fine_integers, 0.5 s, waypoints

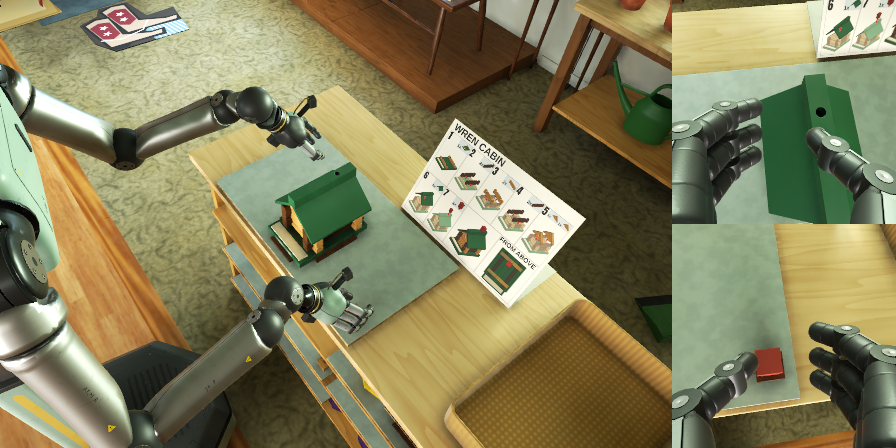R 608 -293 134, 70 -2 -72, 9 -99 11, 42, tips 0 -31 145, 23 29 146, 0 29 147, -23 29 147. L 690 80 272, 60 1 -80, -1 -100 -3, 36, tips 0 28 145, 23 -26 147, 0 -26 146, -23 -26 146. Base. Camera 290 -772 1181, 29 53 -79, 89 -46 2
60834,-29282,13390,28442,1834,11522,4176,0,-3075,14451,2303,2871,14648,0,2871,14670,-2303,2910,14651,69015,8031,27184,-29596,322,-9895,3581,0,2767,14463,2303,-2611,14653,0,-2584,14629,-2303,-2609,14607,0,0,0

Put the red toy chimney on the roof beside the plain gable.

61848,-27669,11138,28299,1346,11302,4150,0,-3088,14448,2303,2879,14643,0,2879,14665,-2303,2862,14644,70555,18055,28524,-29634,5844,-13182,3575,0,2758,14456,2303,-2569,14641,0,-2561,14619,-2303,-2579,14597,1,4,3
